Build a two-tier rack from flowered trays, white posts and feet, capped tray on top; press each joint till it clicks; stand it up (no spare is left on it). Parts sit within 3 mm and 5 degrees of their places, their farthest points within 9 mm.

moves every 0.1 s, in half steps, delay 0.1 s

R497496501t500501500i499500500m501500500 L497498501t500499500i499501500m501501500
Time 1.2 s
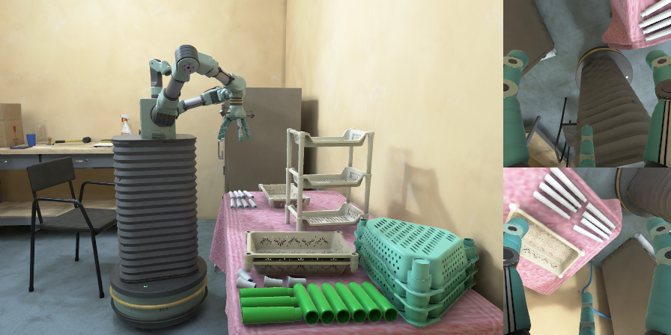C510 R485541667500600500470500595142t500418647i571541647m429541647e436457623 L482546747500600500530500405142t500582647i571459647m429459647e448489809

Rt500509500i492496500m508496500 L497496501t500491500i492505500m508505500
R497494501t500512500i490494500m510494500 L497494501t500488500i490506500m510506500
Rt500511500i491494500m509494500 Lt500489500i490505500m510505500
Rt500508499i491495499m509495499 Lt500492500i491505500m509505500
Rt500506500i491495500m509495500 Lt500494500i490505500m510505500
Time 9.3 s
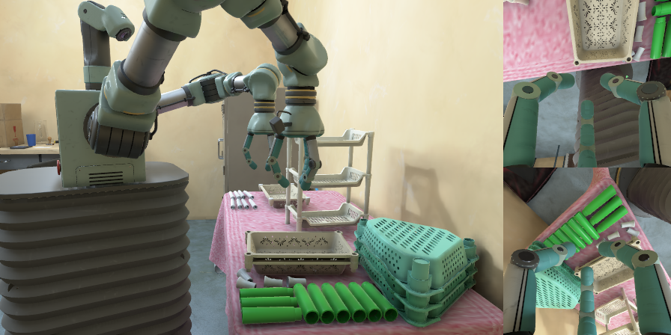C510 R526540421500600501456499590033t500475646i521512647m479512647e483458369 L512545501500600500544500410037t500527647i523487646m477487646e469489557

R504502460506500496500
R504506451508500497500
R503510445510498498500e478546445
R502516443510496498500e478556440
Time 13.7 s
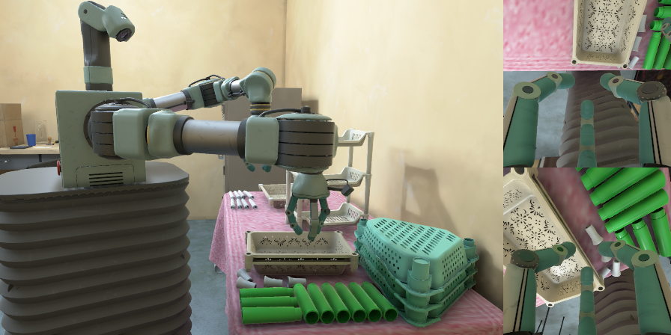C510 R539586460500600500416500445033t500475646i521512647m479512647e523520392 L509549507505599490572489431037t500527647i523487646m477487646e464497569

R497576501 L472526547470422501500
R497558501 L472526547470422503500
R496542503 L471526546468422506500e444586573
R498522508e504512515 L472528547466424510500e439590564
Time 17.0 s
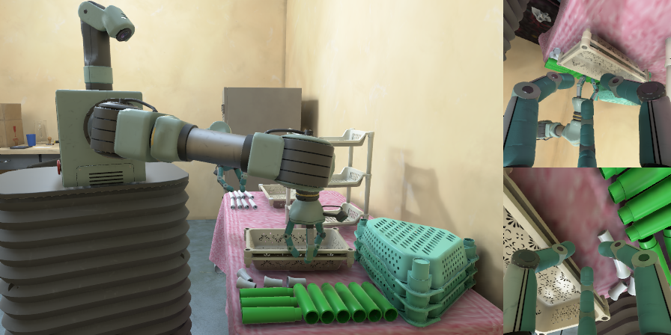C510 R537598465499600500418499443034t500474647i521512647m479512647e524526397 L492570539531571436542550576037t500527647i523487646m477487647e412550602

R394494472491450518500
R389512472490450520500
R405524475491456518500
R439522483494472513500
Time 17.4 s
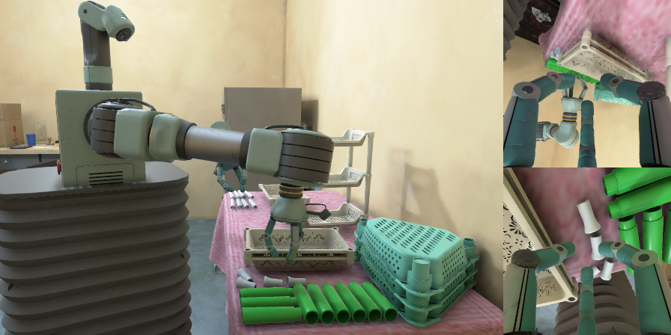C510 R520597461491599493436489424034t500474647i521512647m479512647e524525396 L492570538531571436542550576037t500527647i523487646m477487647e412550602

hold
hold
hold
hold
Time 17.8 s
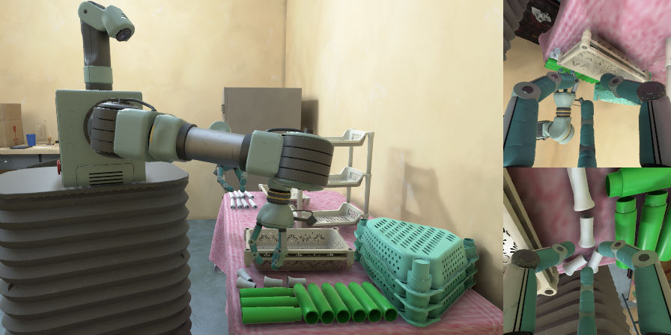C510 R515600459487599490444485418034t500474647i521512647m479512647e524526396 L492570539531571436542550576037t500527647i523487646m477487647e412550602

R497516496502502501500
R497536496
R495550493
R494552495
R494546495
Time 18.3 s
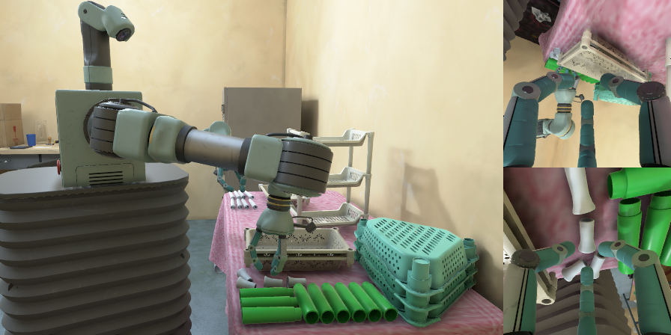C510 R515606458487599491444485419034t500474647i521512647m479512647e523530396 L492570539531571436542550576037t500527647i523487646m477487647e412550602

R493538496
R495522497
R496510498
hold
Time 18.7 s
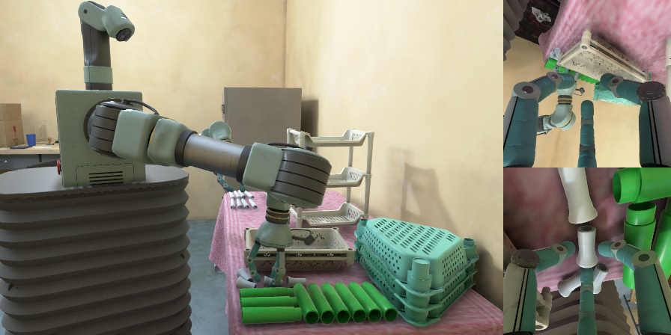C510 R514612458487599491444485419034t500474647i521512647m479512647e522534396 L492570539531571436542550576037t500527647i523487646m477487647e412550602

hold
hold
R498502499t500506500i496498500m504498500 L514496480505520498500t500499500i499500500m501500500
R498506499t500514500i489494500m511494500 L532496462509540496500
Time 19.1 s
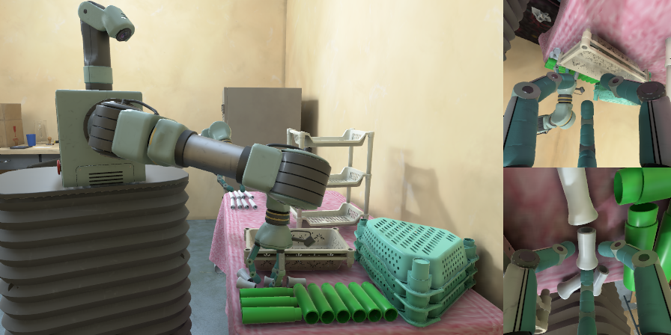C510 R514613458487599491444485419033t500475647i521512647m479512647e522534396 L492570538530571436544549575037t500527647i523487647m477487647e413550602

R498508499i489494500m511494500 L547496445510556494500
Rt500504498i496498498m504498498 L553498444510562494500
R497506496t500506495i490492492m508495494 L552498441505562494500
R497502496t500511492i482487487m515491489 L551496443502562492500
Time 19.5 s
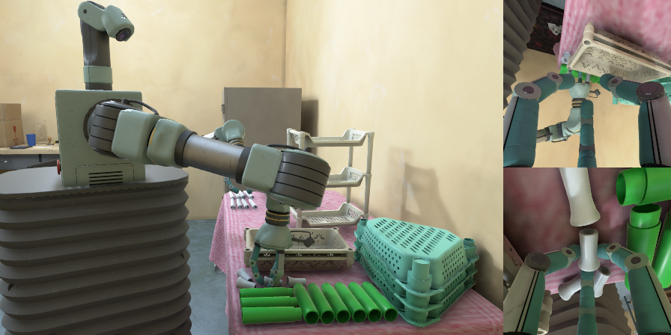C510 R514613458487599492444486419019t500484647i516511648m486508647e522534396 L499570530512574433566544561036t500526647i522487646m478487646e433545595

R499478497t500514493i480486487m517490489 L550498440497562492500
R500448500i483488490m514493492 L549498442494560490500
R503426504t500508497i490495495m510495495 L539506444493552492500
R501420507501498498500m510495494 L527512451493540492500
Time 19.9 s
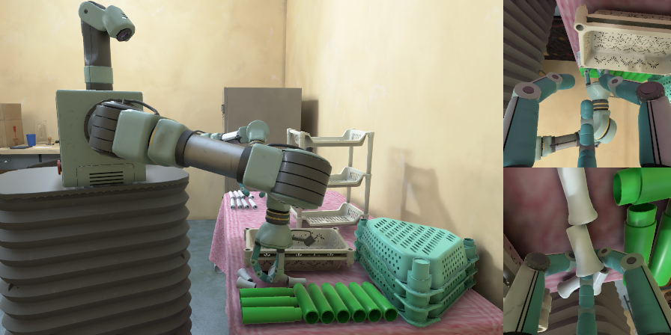C510 R514607458487599491444486419000t500492643i506502641m494502641e523531395 L509571519488572431586541529035t500526647i522487646m478487646e450539584

R496422521513480496500t500497504i504503505m496503505 L512512468
R493436528521470495500t500494503i506504504m494504504 L504506484497510496500
R493460523518474496500t500501500i497499500m503499500
Rt500499501i502502502m498502502
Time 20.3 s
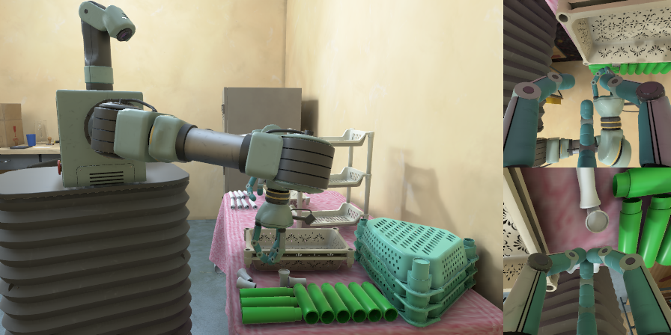C510 R514597462490599499454494411006t500488645i509505645m491505645e523525394 L510572515483571431590540519035t500526647i522487646m478487646e455539580

Rt500505498i494497497m506497497
Rt500498502i503502502m497502502
Rt500500501i499500500m501500500
R505498494501492498500t500497501i503501501m497502501
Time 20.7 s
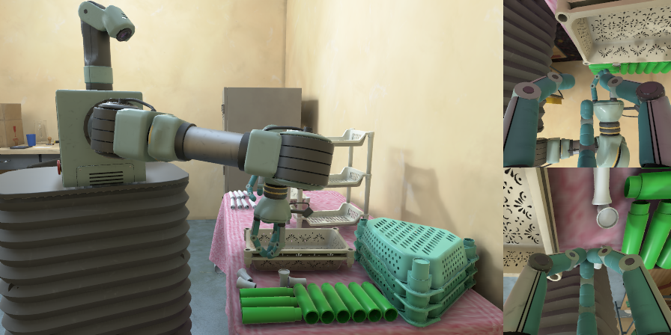C510 R514596462490600500456495411004t500489646i508505645m492505645e523525394 L511572515483571431590540519035t500526647i522487646m478487646e455539580

R518498487501482494500t500491500i508504501m492505501
R528500480503472490500t500485500i514508501m486508501
R531500478504468488500t500486500i514508501m487508501
R534500477504466488500
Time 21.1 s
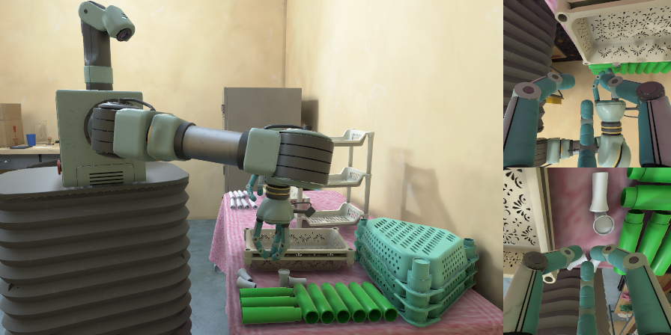C510 R517596460494600500465497406024t500479646i517509646m483510646e522523391 L510572515483571431590540519035t500526647i522487646m478487646e455539580

R534500477501468489500
R527498482500474491500
Rm499500500
hold
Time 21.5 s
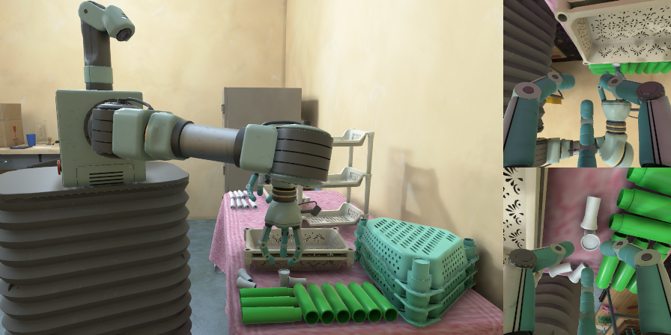C510 R523597456500600500483500401038t500473646i524513647m477514646e521522388 L510572515483571431590540519035t500526647i522487646m478487646e455539580

hold
R497498501
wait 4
R496496503
hold
hold
